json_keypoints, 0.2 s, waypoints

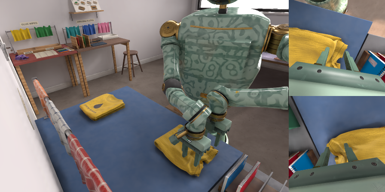R 499 39 834, 1 0 -100, -35 -94 0, 45. L 364 83 836, 1 -1 -100, 35 94 -1, 46. Base. Camera 966 140 1376, -73 -46 -50, -51 86 -4
{"right": {"points": [498.3, 39.2, 954.1, 510.8, 69.3, 834.2, 488.1, 8.6, 834.1]}, "left": {"points": [362.7, 84.1, 955.7, 375.1, 113.7, 835.4, 352.3, 51.8, 835.9]}, "base": [0.0, 0.0, 0.000]}

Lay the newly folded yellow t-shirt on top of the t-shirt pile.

{"right": {"points": [493.4, 30.5, 964.1, 505.3, 61.3, 843.9, 481.6, -2.2, 844.4]}, "left": {"points": [360.2, 69.4, 965.7, 371.7, 100.3, 845.6, 348.8, 37.8, 845.8]}, "base": [0.1, 0.2, 0.000]}
